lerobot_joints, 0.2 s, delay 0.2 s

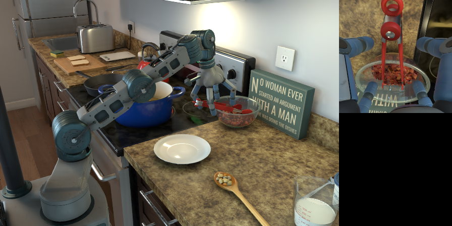R joints -64 71 55 16 -25 96 -28, 680 102 107, 22 -7 -97, 68 72 10, 104, tips 0 -61 156, 60 0 156, 0 62 157, -65 0 156. Torso joints 529. Camera -44 -804 603, 45 79 -42, 87 -50 -1
{"j1.pos": -63.8, "j2.pos": 70.9, "j3.pos": 55.0, "j4.pos": 16.3, "j5.pos": -25.2, "j6.pos": 95.9, "j7.pos": -28.2, "grip.pos": 65, "thumb_x.pos": 0.0, "thumb_y.pos": -61.0, "thumb_z.pos": 156.5, "index_x.pos": 59.6, "index_y.pos": 0.0, "index_z.pos": 156.4, "middle_x.pos": 0.0, "middle_y.pos": 62.1, "middle_z.pos": 156.6, "ring_x.pos": -64.9, "ring_y.pos": 0.0, "ring_z.pos": 156.3, "t1.pos": 529.2}

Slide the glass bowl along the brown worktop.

{"j1.pos": -57.0, "j2.pos": 63.5, "j3.pos": 47.3, "j4.pos": 24.2, "j5.pos": -19.1, "j6.pos": 95.5, "j7.pos": -32.5, "grip.pos": 55, "thumb_x.pos": 0.0, "thumb_y.pos": -54.2, "thumb_z.pos": 157.2, "index_x.pos": 53.6, "index_y.pos": 0.0, "index_z.pos": 157.1, "middle_x.pos": 0.0, "middle_y.pos": 53.1, "middle_z.pos": 157.6, "ring_x.pos": -54.7, "ring_y.pos": 0.0, "ring_z.pos": 157.4, "t1.pos": 529.4}
